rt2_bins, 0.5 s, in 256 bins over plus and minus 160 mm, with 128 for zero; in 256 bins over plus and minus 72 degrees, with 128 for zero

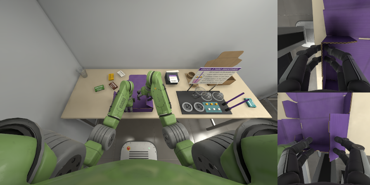R 471 -42 144, 6 17 -98, 1 -98 -17, 58, tips 19 -37 147, 18 36 146, -18 35 147, -18 -36 146. L 403 77 59, -22 -1 -98, 98 0 -22, 0, tips 18 6 145, 18 -6 145, -18 -5 146, -18 7 146. Base. Head 0 57. Camera 102 1 787, 54 0 -84, 0 -100 0

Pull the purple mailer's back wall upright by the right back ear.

0 169 104 151 128 129 128 194 128 140 128 128 117 128 128 129 128 128 140 128 128 128 128 128 128 128 255 128 128 128 128 128 128 128 128 128 128 128 128 128 128 128 128 128
